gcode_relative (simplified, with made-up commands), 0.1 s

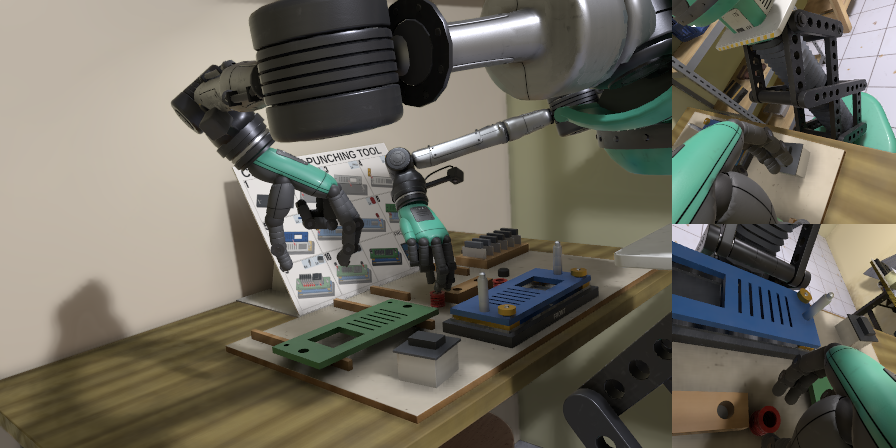R 459 -51 858, 0 0 -100, -86 50 0, 35, tips 14 22 124, 24 72 125, 6 72 125, -10 40 66, -22 39 59. L 341 329 1002, -1 0 -100, 64 77 -1, 53, tips 15 -13 124, 24 -81 125, 6 -81 125, -10 -40 66, -21 -39 60. Base. Camera -220 815 1178, 72 -67 -18, -69 -72 -9

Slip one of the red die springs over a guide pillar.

T1 G91 G1 X-0.1 Y0.0 Z-6.7 A0.0 B0.0 C0.0 S35.3
